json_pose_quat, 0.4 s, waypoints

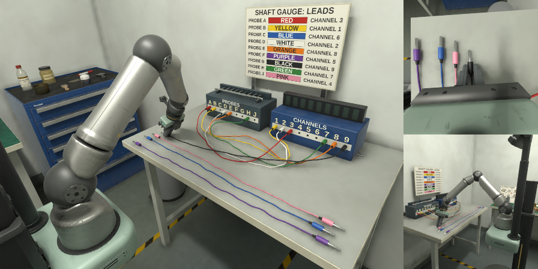R 534 273 16, -2 50 -87, 100 4 0, 13. Base. Camera -68 -597 557, 60 64 -47, 70 -71 -7
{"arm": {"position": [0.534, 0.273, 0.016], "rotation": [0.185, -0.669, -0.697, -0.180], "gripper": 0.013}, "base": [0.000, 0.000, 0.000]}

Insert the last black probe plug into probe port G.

{"arm": {"position": [0.534, 0.273, 0.024], "rotation": [0.185, -0.670, -0.696, -0.181], "gripper": 0.000}}
